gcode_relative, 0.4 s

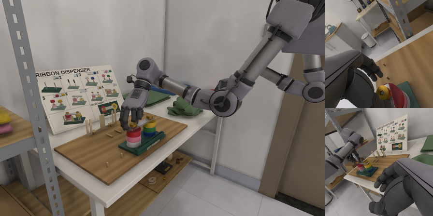R 271 -43 175, -30 81 -50, 94 34 0, 29, tips 15 25 125, 22 69 126, 5 69 125, -13 70 122, -33 70 109. L 480 413 120, 0 0 -100, 18 -98 0, 49, tips 14 -12 124, 23 -77 126, 5 -77 125, -11 -40 66, -27 -37 59. Base. Camera 17 891 437, 52 -78 -35, -82 -57 3

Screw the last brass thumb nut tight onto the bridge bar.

T2 G91 G1 X-2.3 Y0.6 Z-0.2 A0.0 B0.0 C0.0 S33.7
T2 M100 (thumb) 1.3 -3.4 -0.1
